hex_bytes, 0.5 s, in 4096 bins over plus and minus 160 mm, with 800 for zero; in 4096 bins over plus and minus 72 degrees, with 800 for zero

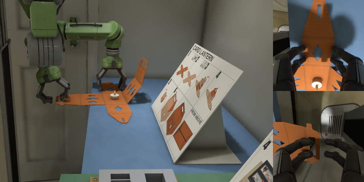R -300 438 1138, 25 97 5, -94 25 -22, 29, tips 18 -23 131, 18 22 130, -18 22 130, -18 -23 130. L -93 420 1308, -1 100 0, 97 1 23, 71, tips 19 44 146, 18 -43 146, -18 -44 146, -18 43 145. Base. Camera 436, 2 31 95, 100 -6 0

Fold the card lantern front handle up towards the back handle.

80081884B800800800E2480085C8028007A18008007A08028008677FF800800800800800800680800800800800800800800800800800800800800800800
